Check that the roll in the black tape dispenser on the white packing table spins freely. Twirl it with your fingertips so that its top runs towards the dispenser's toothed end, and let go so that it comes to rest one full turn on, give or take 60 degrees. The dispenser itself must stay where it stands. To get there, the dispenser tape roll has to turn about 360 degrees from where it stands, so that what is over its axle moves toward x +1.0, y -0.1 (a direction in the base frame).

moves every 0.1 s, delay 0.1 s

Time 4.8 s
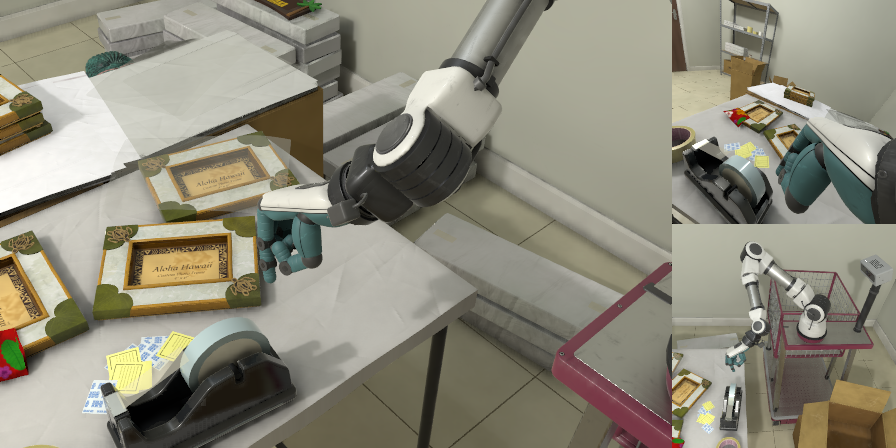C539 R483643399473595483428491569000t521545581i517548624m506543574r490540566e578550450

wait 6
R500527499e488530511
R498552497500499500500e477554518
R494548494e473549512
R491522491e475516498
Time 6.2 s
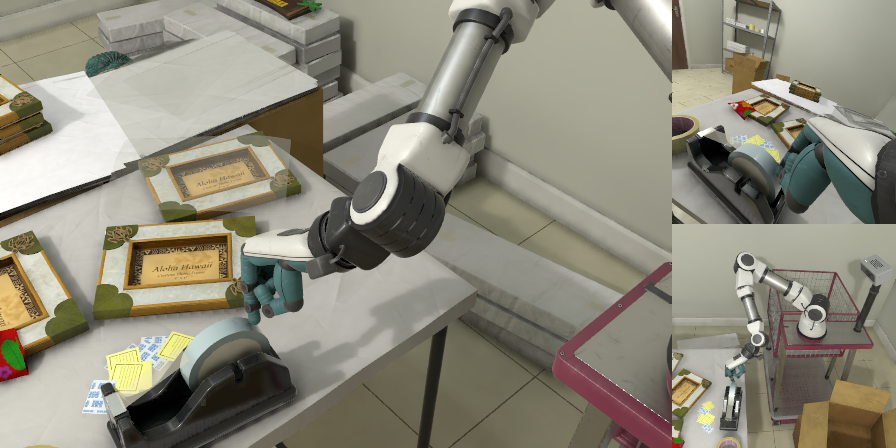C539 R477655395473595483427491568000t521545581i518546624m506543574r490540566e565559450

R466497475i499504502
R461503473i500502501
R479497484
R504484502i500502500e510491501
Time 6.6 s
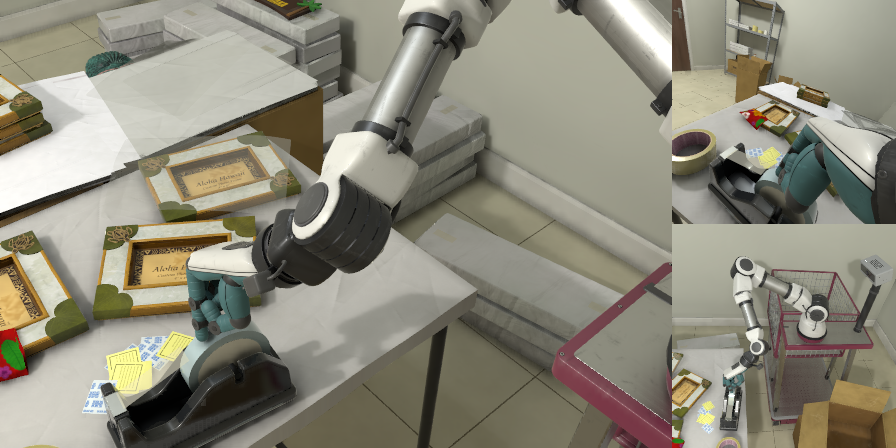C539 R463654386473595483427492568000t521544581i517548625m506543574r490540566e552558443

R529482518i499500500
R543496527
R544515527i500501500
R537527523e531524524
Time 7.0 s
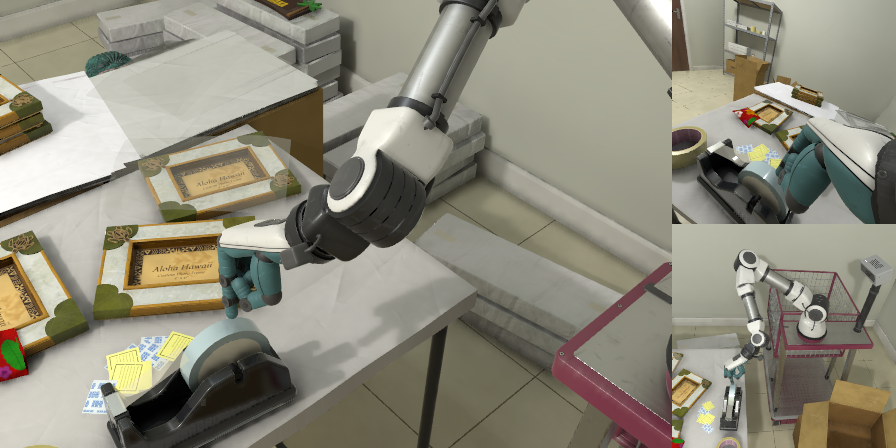C539 R475650394473595483427491568000t521544581i517548625m506543574r490540566e561553446

R518525510e511527516
R500515499i500499500e493518505
R487497491i500498500
R485484489500500500500i500499500
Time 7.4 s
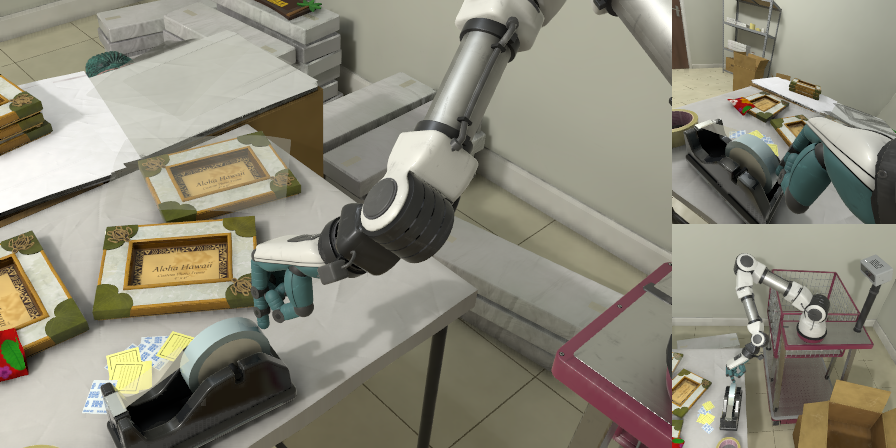C539 R480660397473595483427491568000t521544581i517546624m506543574r490540566e567562452

R480481484
R476488482i499503501
R465497475i499504501
R461503473e456514483
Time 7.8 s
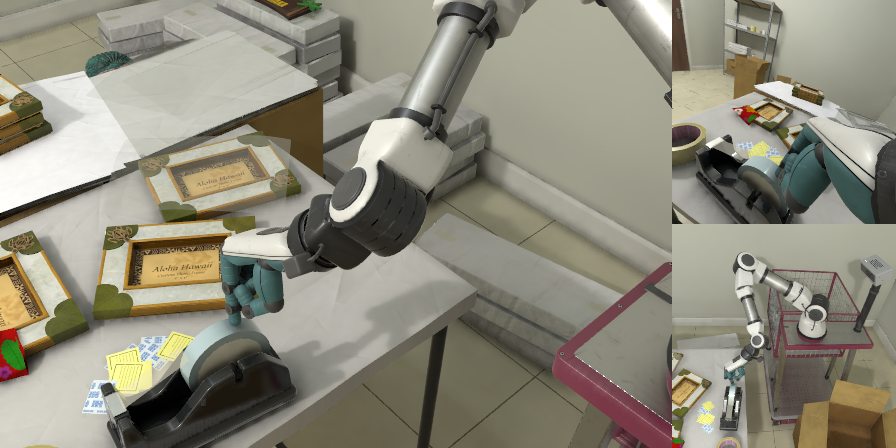C539 R471653392472595483427491568000t521544581i518545624m506543574r490540566e561557447

R478497483
R505483502i499504501
R529482517i500502501
R542496526
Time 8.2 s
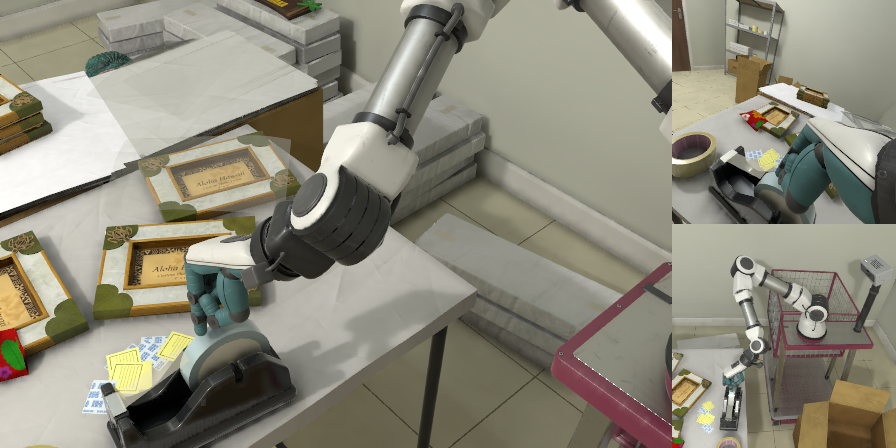C539 R466650388473595483427491568000t521544581i517547624m506543574r490540566e553557443

R544515528e542510524
R537527523
R517526511
R499515498
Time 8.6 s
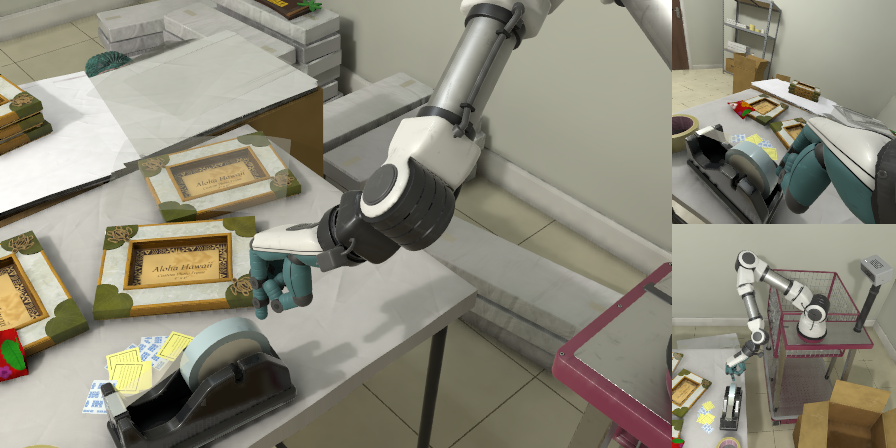C539 R482657398473595482427492568000t521544581i517548625m506543574r490540566e569558451

R487497491
R485484489
R480482484
R473488480e473498487
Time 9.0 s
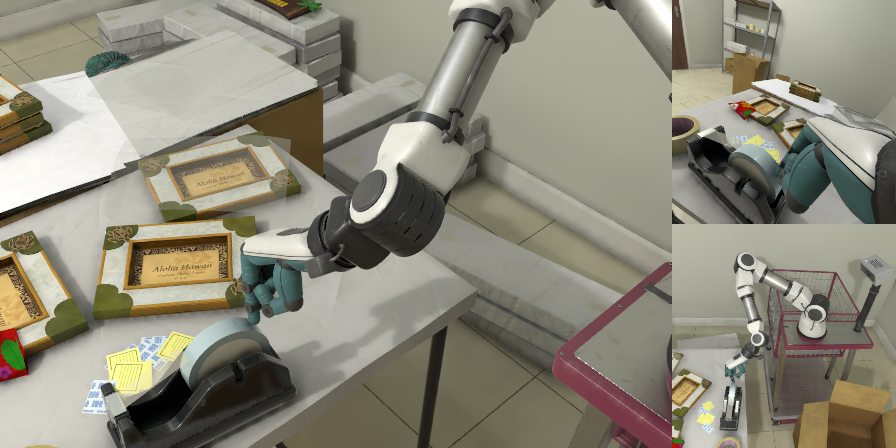C539 R477655395473595483427491568000t521544581i517546624m506543574r490540566e565559450

R449500465e446514478
R429508452i499503501e425523466
R437494456e439510464
R459464471i499500500
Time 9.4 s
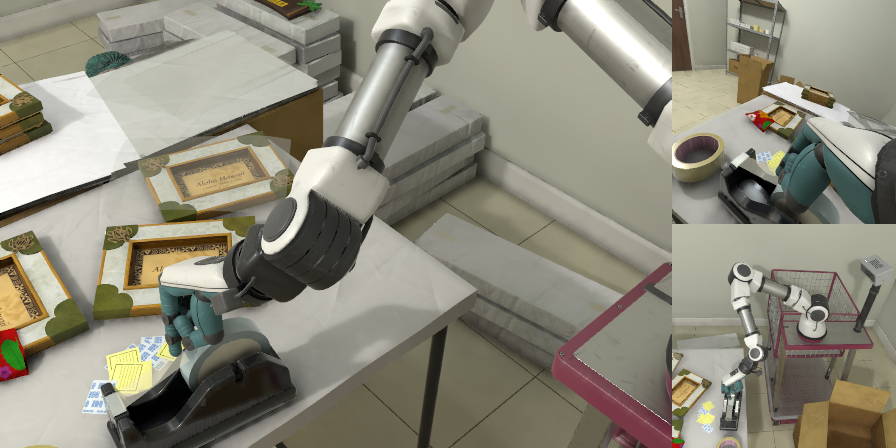C539 R454655381473595482427492568000t521544581i517549625m506543574r490540566e545562441

R479445485i500499500
R489441491
R497446497e515469492
R499454499e515476495
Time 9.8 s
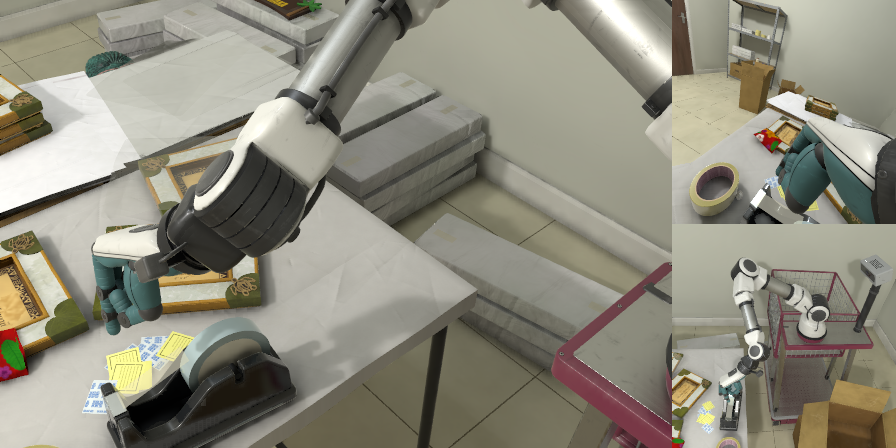C539 R446634375473595483427492568000t521544581i517548625m506543574r490540566e540551432

R501471500
hold
hold
R501499500
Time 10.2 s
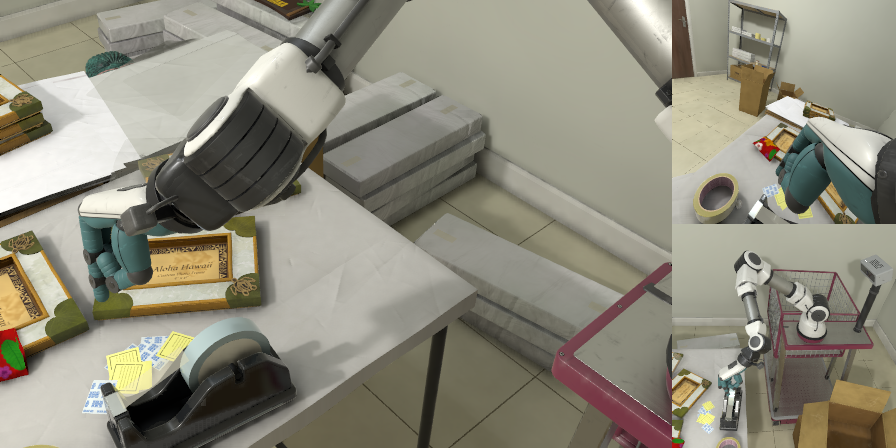C539 R446625375473595483427492568000t521544581i517548625m506543574r490540566e545544430

hold
Rt499500507i499509502m500500504r500500501
Rt498491529i499528505m499503521r500498513
Rt495467542i501542503m498525542r499507537
Rt495449533i502543498m498548543r497544553
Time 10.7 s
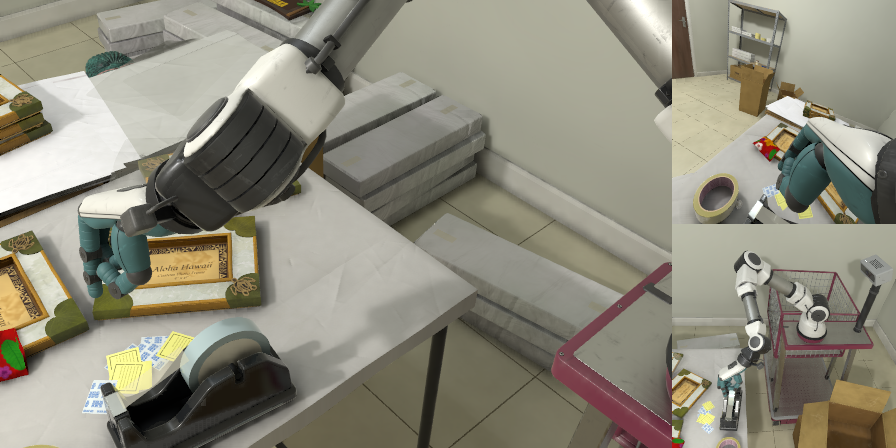C539 R446625375473595483427492568000t520541600i516567629m505544589r490538575e545544430

Rt497455514i502526497m499557527r498562541
Rt499473500i504517496m500534510r499551516
Rt499489498m500519501r500524500
Rr500513497
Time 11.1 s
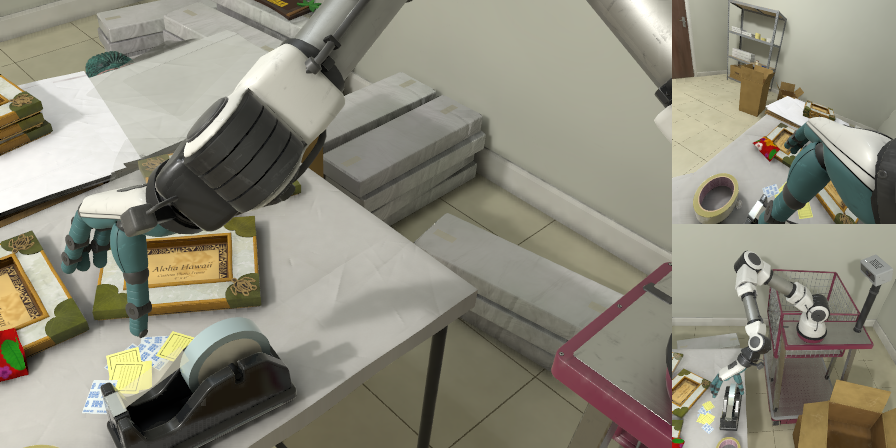C539 R446625375473595483427492568096t516491624i520603625m504600626r488597623e545544430

Rm500505499
Rr500505499
hold
hold
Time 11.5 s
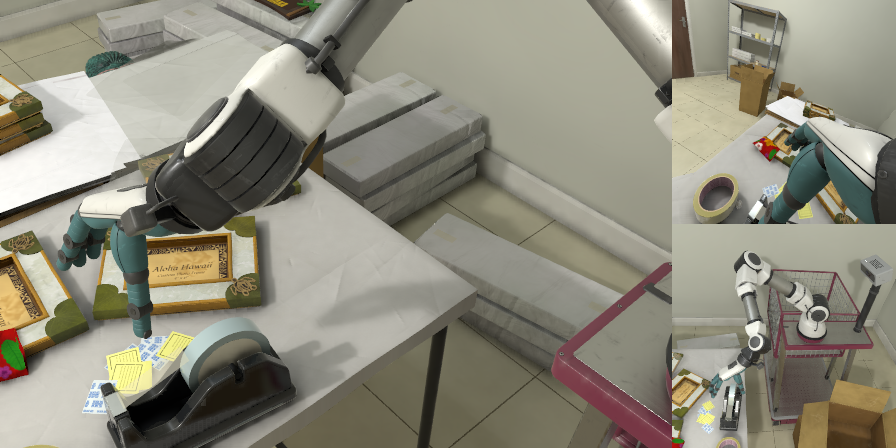C539 R446625375473595483427492568096t515488623i521606624m504606625r488607621e545544430

hold
hold
hold
hold
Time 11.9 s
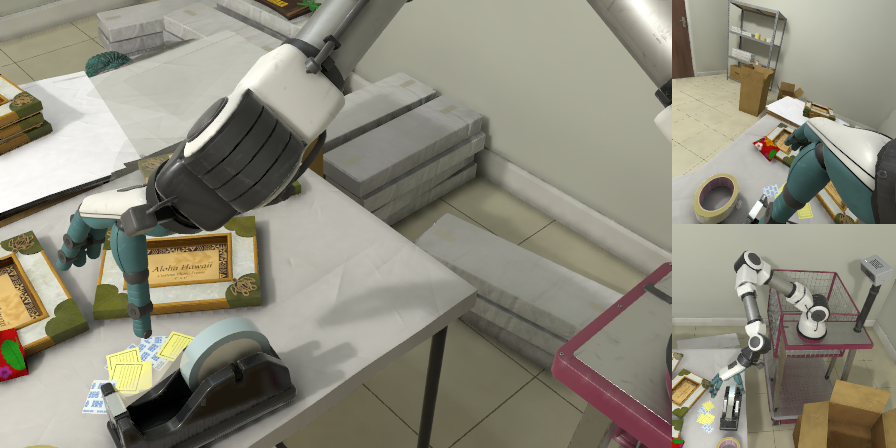C539 R446625375473595483427492568096t515488623i521606624m504606625r488607621e545544430

hold
hold
hold
hold
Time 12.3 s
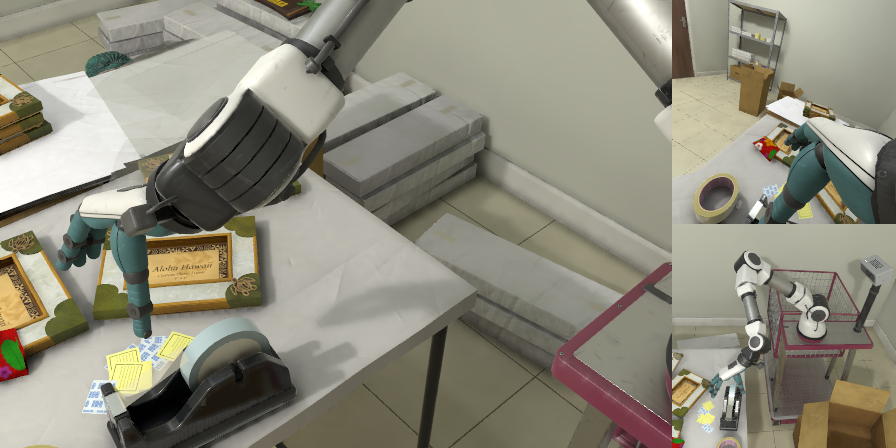C539 R446625375473595483427492568096t515488623i521606624m504606625r488607621e545544430

done
